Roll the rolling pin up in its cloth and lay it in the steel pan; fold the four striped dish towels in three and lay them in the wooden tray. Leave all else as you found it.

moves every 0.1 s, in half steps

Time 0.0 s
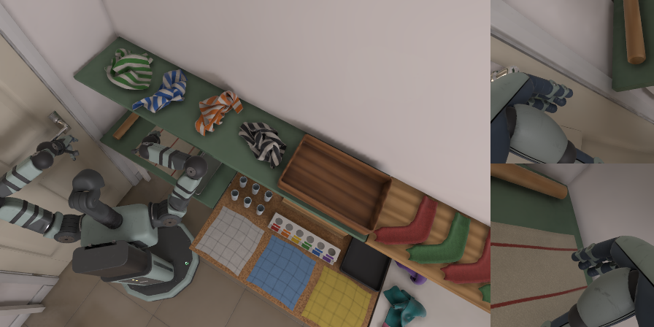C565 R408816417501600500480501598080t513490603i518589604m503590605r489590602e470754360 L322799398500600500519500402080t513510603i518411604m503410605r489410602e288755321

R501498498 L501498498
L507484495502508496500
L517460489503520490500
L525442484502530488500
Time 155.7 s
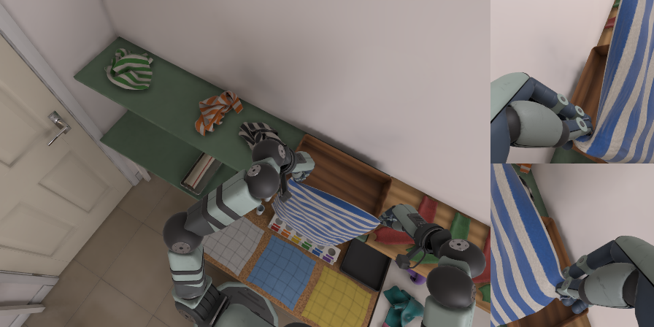C565 R603674292491600504489495599000t514543604i519548607m502538604r489538602e604660207 L550675321508600495410505456000t516462605i518455606m503462606r490462602e479660279

hold
hold
hold
hold
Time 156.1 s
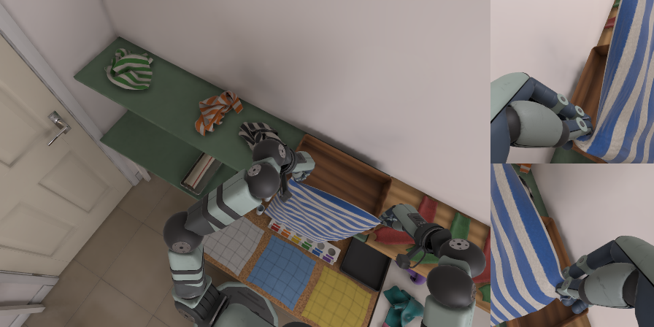C565 R604674291491599504490495599000t514543604i519548607m502538604r489538602e604660207 L551675321508600495410505456000t516462605i518455606m503462606r490462602e479660279

hold
hold
hold
hold
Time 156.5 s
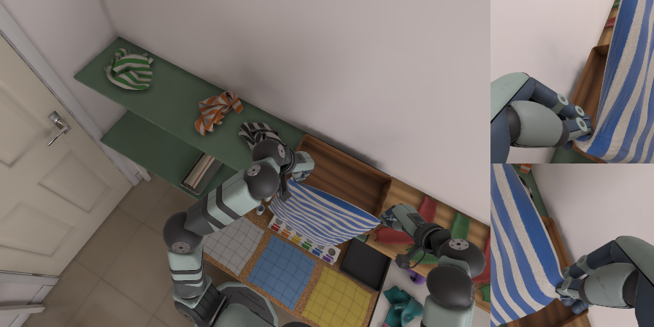C565 R603674292491600504490495599000t514543604i519548607m502538604r489538602e604660207 L551675321508600495410505456000t516462605i518455606m503462606r490462602e479660279

hold
hold
hold
hold
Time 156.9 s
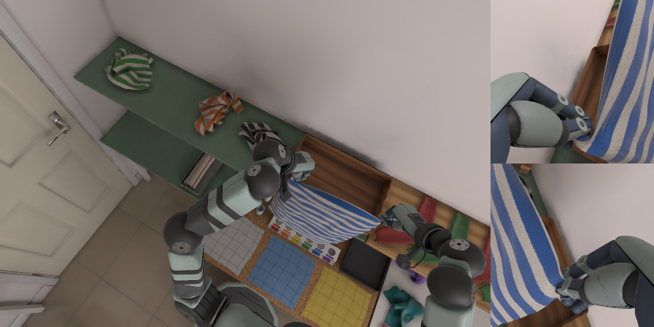C565 R604674291491599504490495599000t514543604i519548607m502538604r489538602e604660207 L551675321508600495410505456000t516462605i518455606m503462606r490462602e479660279

hold
hold
hold
hold
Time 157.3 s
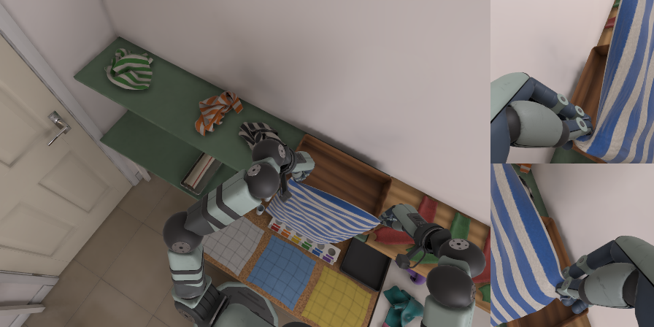C565 R604674292491599504490495599000t514543604i519548607m502538604r489538602e604660207 L551675321508600495410505456000t516462605i518455606m503462606r490462602e479660279

hold
hold
hold
hold
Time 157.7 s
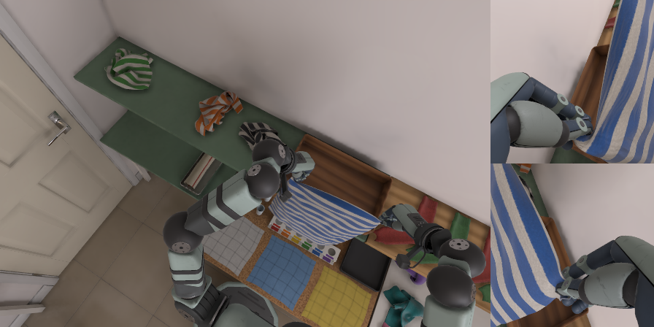C565 R604674292491599504490495599000t514543604i519548607m502538604r489538602e604660207 L551675321508600495410505456000t516462605i518455606m503462606r490462602e479660279

hold
hold
hold
hold
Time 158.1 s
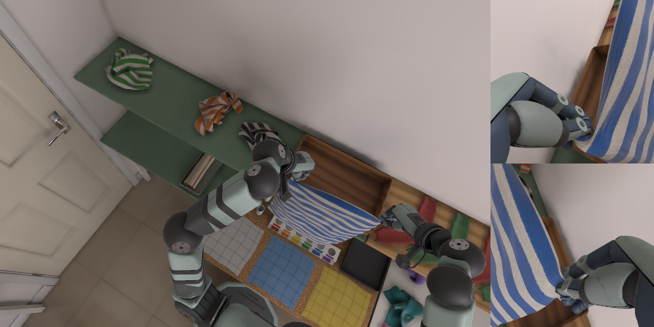C565 R604674292491599504490495599000t514543604i519548607m502538604r489538602e604660207 L551675321508600495410505456000t516462605i518455606m503462606r490462602e479660279

hold
hold
R503480495513502500500 L500476496506498489500
R505458491524506502500 L503454495511496479500
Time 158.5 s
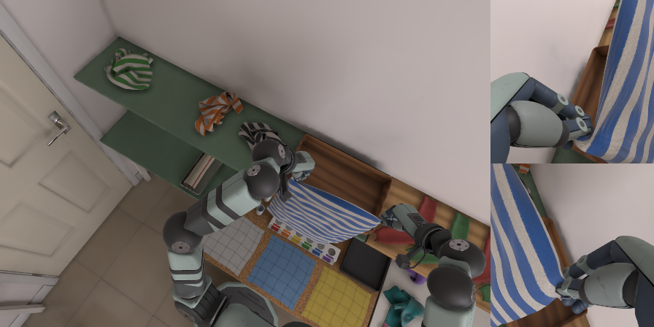C565 R604673292491599507490492599000t514543604i519548607m502538604r489538602e606660206 L551673321511599496411508456000t515462605i518455606m503462606r490462602e478660279

R505446487530506503500 L503442490514494474500
R505446487531506501500 L503442490515494472500
R507448488531506501500 L502442492515494472500
R506450492530506503500 L503444495514494474500
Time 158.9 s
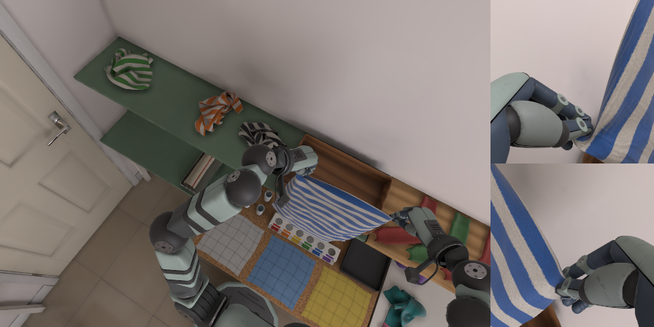C565 R605662290491595529495470595000t514542604i519547607m503537604r489538602e612662198 L553661320530595507416530454000t516462605i518456606m503462605r490462602e470662279

R506452494530506503500 L505444496514494474500
R506450492529506502500 L505444496516496475500
R504444493529506502500 L500442496516496475500
R499440493527506501500 L497440496515494476500
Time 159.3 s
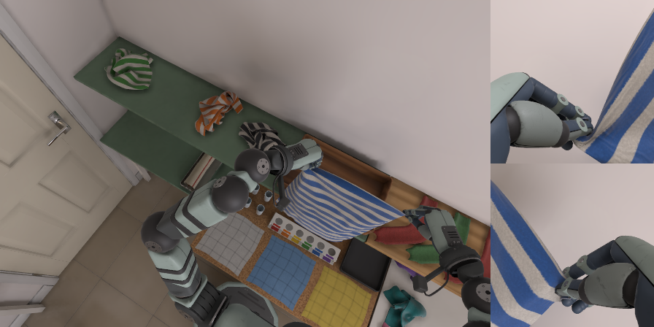C565 R607651290491587549499451587000t514542604i519547607m503537604r489538602e616664192 L554649320546587518425549455000t516462605i518456606m503462605r490462602e466663279

R498438495528506499500 L495438497514494478500
R498440495528506499500 L496440498514494478500
R499442497526506498500 L499440497514494478500
R501442498525506500500 L499442497514494478500
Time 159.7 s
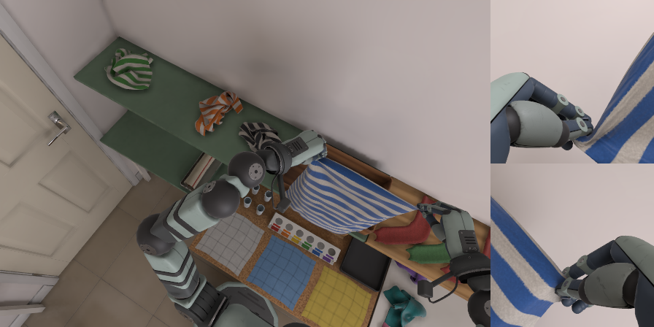C565 R607640290494577563502437577000t514542604i519547607m503537604r489538602e616664190 L554638320557577527435563457000t516462605i518456606m503462605r490462602e464662278

R499440497527506501500 L498440499516494479500
R501442498525506500500 L499442502514494478500e503502506
R507448513519504499500 L507450513511496483500
R516458529514502499500 L515460531507498490500
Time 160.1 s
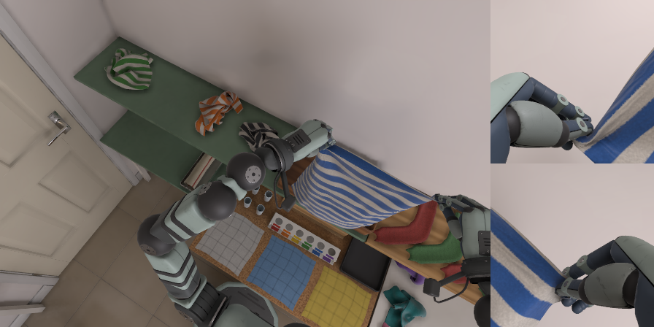C565 R607627291497565576505424565000t514542604i519547607m503537604r489538602e615663191 L555625321567564537447576462000t516463605i518456606m503463605r490462602e466662278

R523470542510500499500 L522468544506500494500
R527476546507500499500 L525476547504500493500
R527486546504500500500 L527488546503500495500
R527496546504500500500 L525496547505500496500
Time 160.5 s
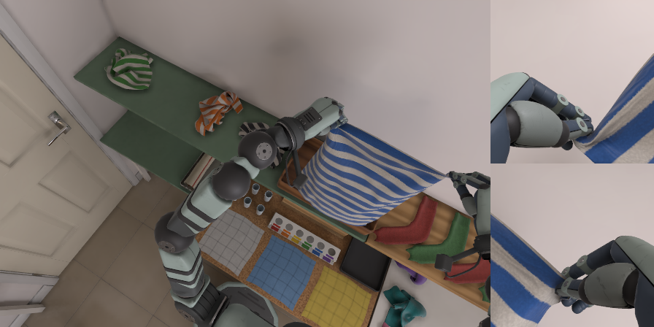C565 R613621301497560580505420560000t514542604i519547607m503537604r489538602e612662200 L560619330570560539451580465000t516463605i518456606m503463605r490462602e475661279

R526500548505500498500 L525498547505500496500
R524500545505500498500 L524500545
R515500526504500500500 L515502526502500496500
L505500507
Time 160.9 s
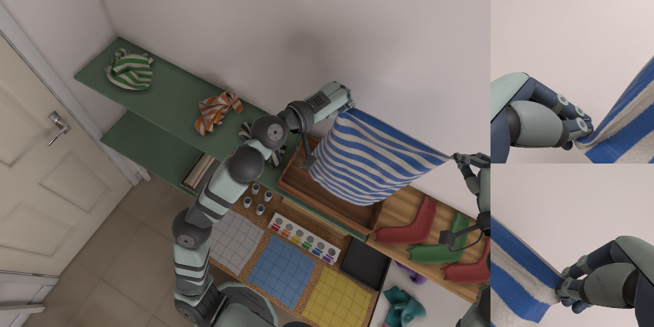C565 R619621312497558582504418558000t514542604i519547607m503537604r489538602e610663208 L566619341571558540453582466000t516463605i518456606m503463605r490462602e483662282

hold
hold
R497498494
hold
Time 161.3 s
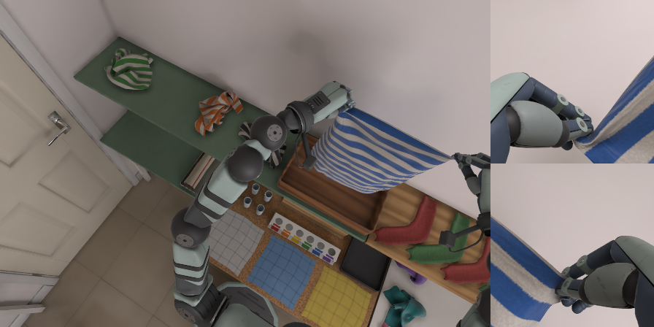C565 R618621311497557582504418557000t514542604i519547607m503537604r489538602e610663208 L566619341571557541454582467000t516463605i518456606m503463605r490462602e483662282

R501502503 L502500501
R501502503 L503500499
hold
hold
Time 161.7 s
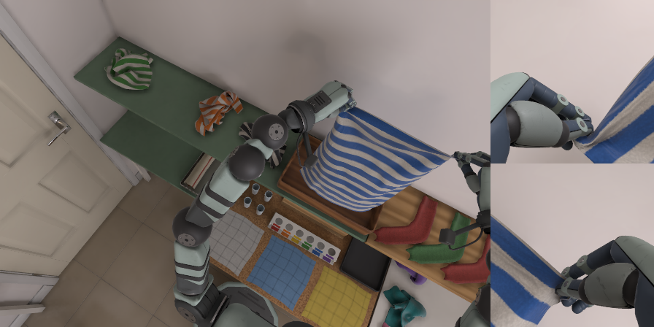C565 R619621312497557582504418557000t514542604i519547607m503537604r489538602e610663208 L567619341571557541454582466000t516463605i518456606m503463605r490462602e483662282

hold
hold
hold
hold
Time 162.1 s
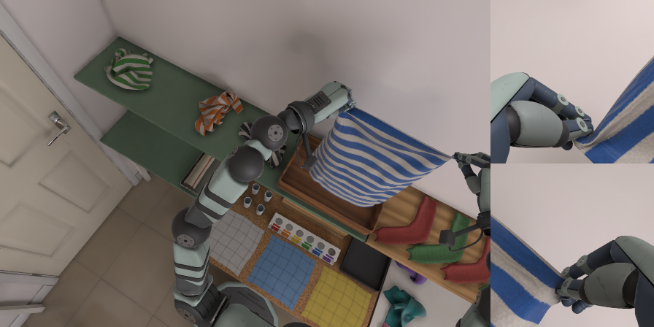C565 R618621312497557582504418557000t514542604i519547607m503537604r489538602e610663208 L566619341571557541454582467000t516463605i518456606m503463605r490462602e483662282

hold
hold
hold
hold
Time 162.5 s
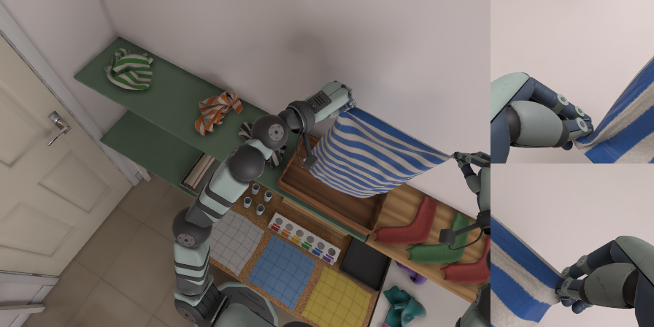C565 R619621312497557582504418557000t514542604i519547607m503537604r489538602e610663208 L567619341571557541454582466000t516463605i518456606m503463605r490462602e483662282

hold
hold
hold
hold
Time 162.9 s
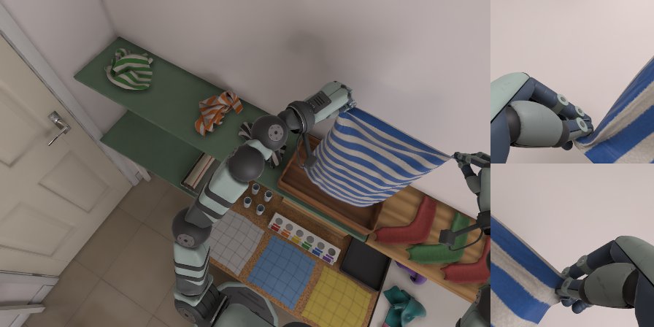C565 R619621312497557582504418557000t514542604i519547607m503537604r489538602e610663208 L566619341571557541454582467000t516463605i518456606m503463605r490462602e483662282

hold
hold
hold
hold
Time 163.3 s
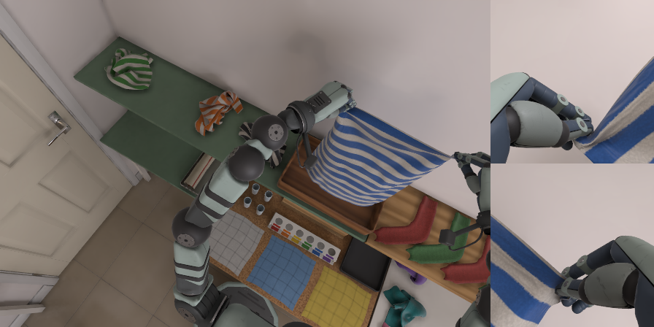C565 R619621312497557582504418557000t514542604i519547607m503537604r489538602e610663208 L566619341571557541454582466000t516463605i518456606m503463605r490462602e483662282

hold
hold
hold
hold
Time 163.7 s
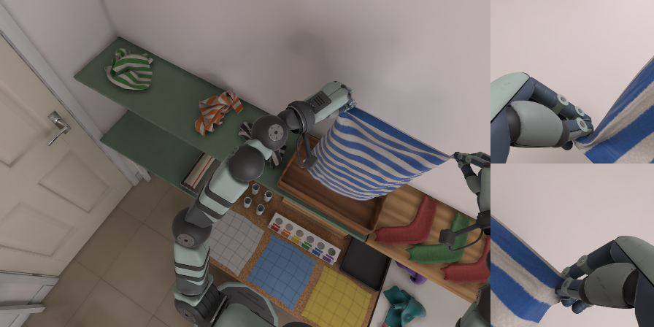C565 R619621312497557582504418557000t514542604i519547607m503537604r489538602e610663208 L566619341571557541454582467000t516463605i518456606m503463605r490462602e483662282

R497514496497500501500e510508503 L497514496499500502500
R497528496496500500500 L497530496498500504500
R498536495493500501500 L496536495497500505500
R496536495 L497536496497500505500
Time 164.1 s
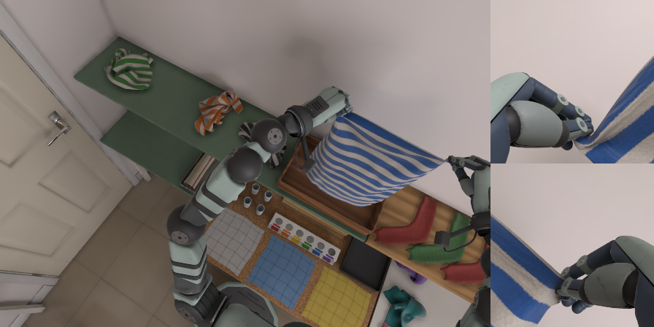C565 R618626312497560580504420560000t514542604i519547607m503537604r489538602e614665207 L566624341570559540452580465000t516463605i518456606m503463605r490462602e479663284

R497536494495500502500 L497536494495500504500
R498536495493500501500 L498536495495500504500
R499534497493500501500 L499534497497500505500
R501534503494500499500 L500534500497500505500
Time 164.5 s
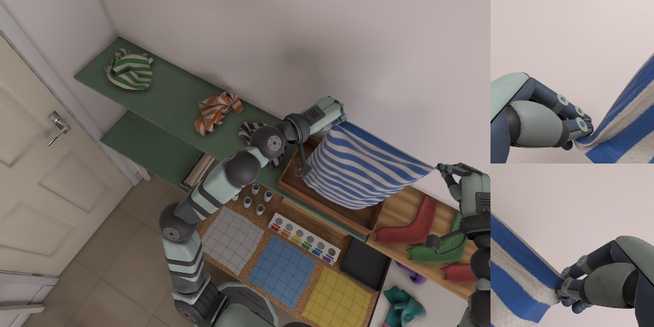C565 R618634311497563577505423563000t514542604i519547607m503537604r489538602e618667204 L566632340568563538449578463000t516463605i518456606m503462605r490462602e474665286

R504532509496500500500 L504532509497500505500
R509528516496500500500 L509528516497500505500
R511524522 L513526523
R513522523497500501500 L513524523497500501500
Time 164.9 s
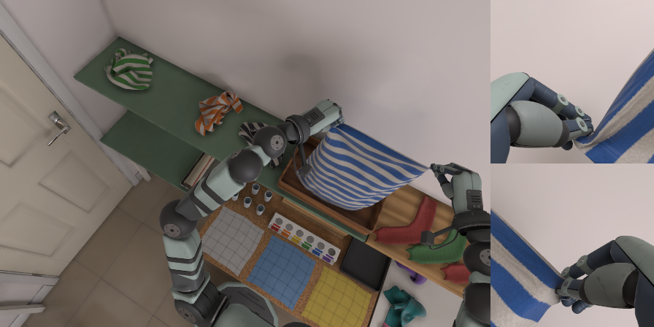C565 R620640315497566575505425566000t514542604i519547607m503537604r489538602e620668205 L568638344566566537446575462000t516462605i518456606m503462605r490462602e474667288

R513522523497500501500 L512522525496500503500
R511520522497500501500 L511520522
R513522523497500501500 L512520520
R513520523498500499500 L511522522499500502500
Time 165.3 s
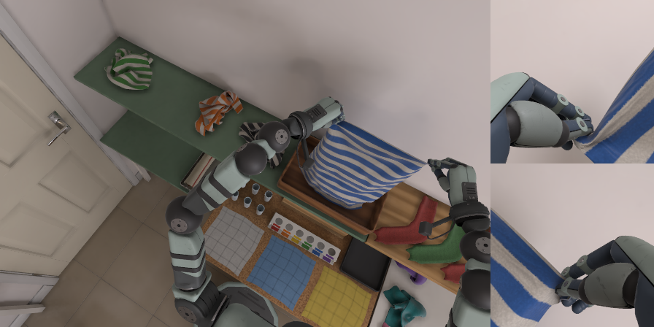C565 R623645320497567574505426567000t514542604i519547607m503537604r489538602e620670209 L571643349565567536446574460000t516462605i518456606m503462605r490462602e477669291

R512522525498500499500 L513522523498500504500
R513522523497500501500 L513522523e526514519
R514522521497500501500 L513522523499500502500
R513522523 L513524523
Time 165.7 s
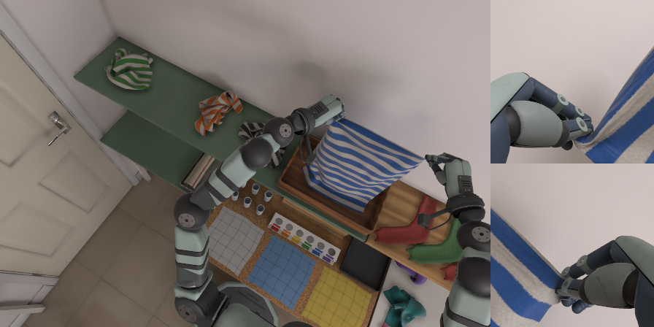C565 R626650326496569573505428569000t514542604i519547607m503537604r489538602e620672213 L574648355564569535444573460000t516462605i518456606m503462605r490462602e481671294

R511522522 L514524521
R512522520 L511522522500500500500
R512522520 L511524522
R514524521 L512522520
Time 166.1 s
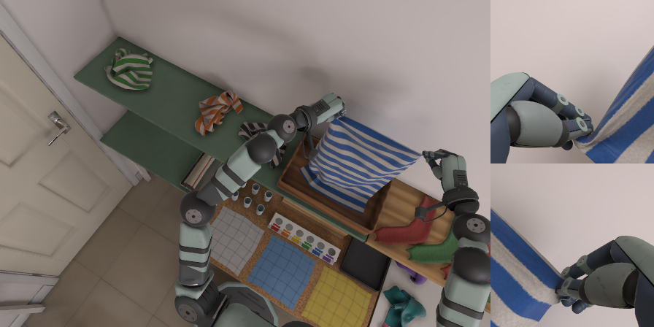C565 R629655331496569572505428569000t514542604i519547607m503537604r489538602e621674217 L577653360563569535444572460000t516462605i518456606m503462605r490462602e484673296

R511524522 L511524522
R511526522 L512524520
R512524520 L512524520
R514524521 L511522522
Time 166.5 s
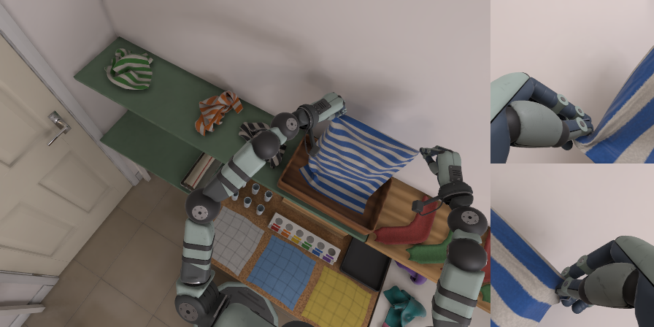C565 R632661336496569572505428569000t514542604i519547607m503537604r489538602e621677221 L580659365563569535444572459000t516462605i518456606m503462605r490462602e487676299

R512522520 L511524522
R512524520498500499500 L510524519
R510524519 L509526516499500502500
R508526515496502500500 L508526515497500505500
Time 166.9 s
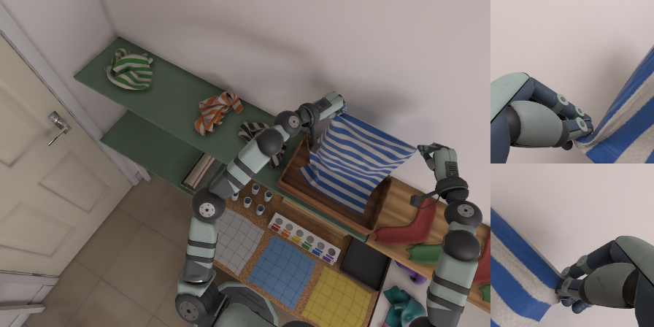C565 R635666341496569572505428570000t514542604i519547607m503537604r489538602e620680226 L583663370563569535444572459000t516462605i518456606m503462605r490462602e491679301

R502530508490502501500 L504530509494500508500
R502532501486500501500 L502532501492500511500
R499534497483500502500 L500534496491500513500
R496532495481500501500 L498532495490500515500
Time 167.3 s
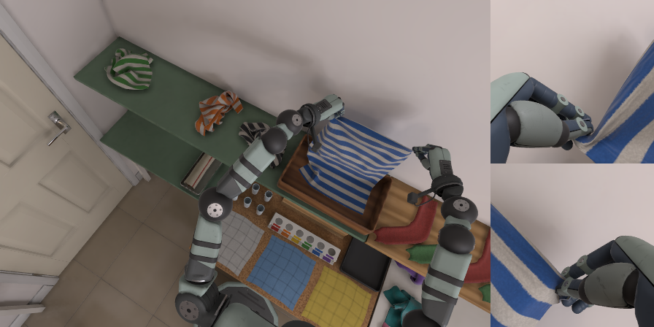C565 R636672343496575566506434575000t514542604i519547607m503537604r489538602e618680230 L584670372558575531439566456000t516462605i518456606m503462605r490462602e495679301

R491528488479498500500 L493530487488502518500
R486524479478494499500 L489524478488504518500
R485522474477494501500e474498523 L486520472488506518500
R483524473475494500500 L484522471487506520500
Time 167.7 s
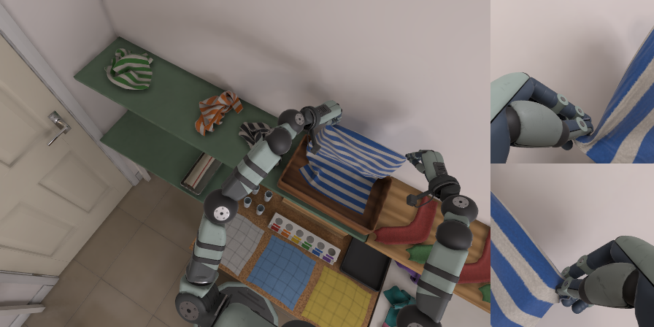C565 R634679340494585552504448585000t514543604i519548607m503537604r489538602e614679232 L582677369548585522429552452000t516462605i518455606m503462605r490462602e498678299

R482524474475494500500 L484522471486506522500
R483524473477496501500 L486524472487506520500
R485524474477496501500 L487522473487506520500
R485524474477494501500i496474488 L487524473487504520500
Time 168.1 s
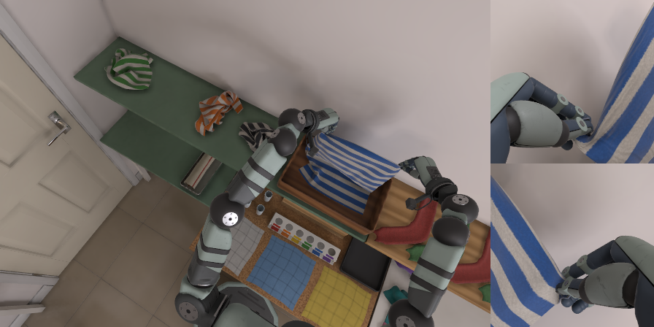C565 R632684335492592538501462592000t514543604i519548607m503536603r489538602e609678235 L579682364537592513422538451000t516462605i518455606m503462605r490462602e503676296

R483524473478494499500 L487522470490504519500
R484524471480494499500 L484524471491506518500
R481524472481494497500 L485524469491508518500e516504495
R481524472481494497500 L486524472491506516500e516504495
